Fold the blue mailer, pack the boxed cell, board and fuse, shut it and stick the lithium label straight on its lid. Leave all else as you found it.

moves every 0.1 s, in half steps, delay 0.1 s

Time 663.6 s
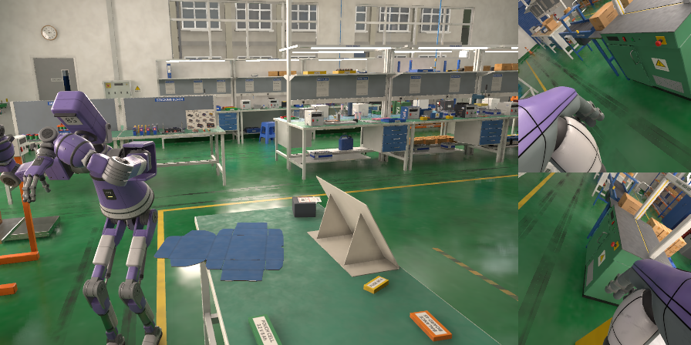C514 R204597639500600500492500400096t515488623i521606624m504606625r487607622e190609707 L295598583500600500509500600096t515512623i521394624m504394625r487393622e363582602

B522501528
B515500520
B508500510
B503499504
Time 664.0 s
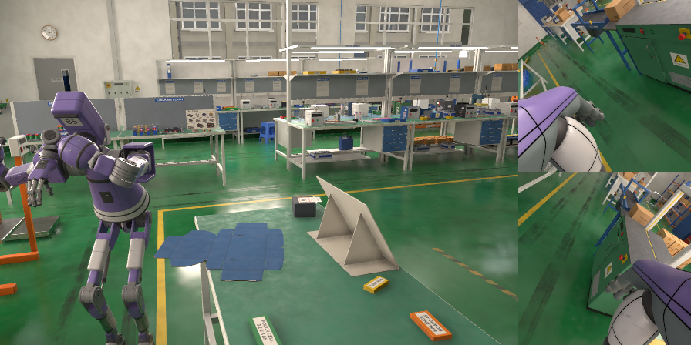C514 R209597622500600500500500400096t515488623i521606624m504606625r487607622e190609686 L304598573500600500501500600096t515512623i521394624m504394625r487393622e372582597

B502498505
B505495510
B509492517
B512489523
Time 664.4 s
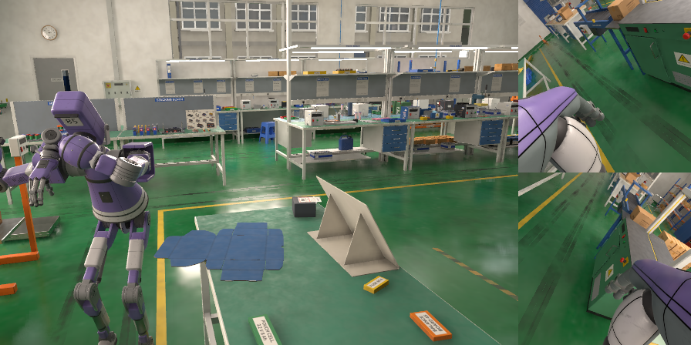C514 R210597619500600500502500400096t515488623i521606624m504606625r487607622e189609682 L305598572500600500499500600096t515512623i521394624m504394625r487393622e373582597

B515486529
B518484535
B520482540
B523480544
